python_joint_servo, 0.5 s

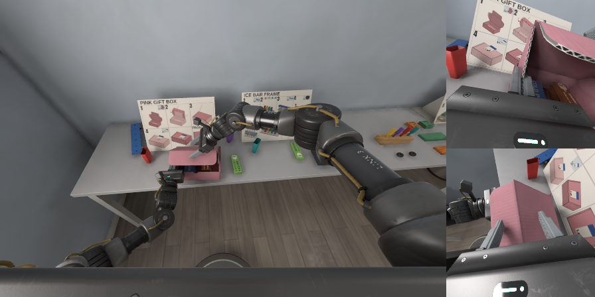R joints 79 2 -102 65 -33 14 64, 587 137 1063, 1 71 -70, 100 2 4, 72. L joints 9 22 -51 83 49 -5 29, 589 246 967, 100 5 -1, 5 -100 4, 2. Torso joints 928. Base. Head 0 50. Camera 125 0 1619, 64 0 -77, 0 -100 0
right.servo_j([1.373, 0.043, -1.774, 1.130, -0.576, 0.253, 1.115])
right.gripper.move(0.072)
left.servo_j([0.154, 0.376, -0.886, 1.450, 0.858, -0.093, 0.507])
left.gripper.move(0.002)
torso.move(0.928)
base.move(0.000, 0.000, 0.000)
head.move(-0.001, 0.878)

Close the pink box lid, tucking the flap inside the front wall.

right.servo_j([1.337, 0.049, -1.828, 1.194, -0.467, 0.018, 0.990])
right.gripper.move(0.050)
left.servo_j([0.158, 0.380, -0.884, 1.461, 0.848, -0.117, 0.503])
left.gripper.move(0.000)
head.move(-0.004, 0.878)
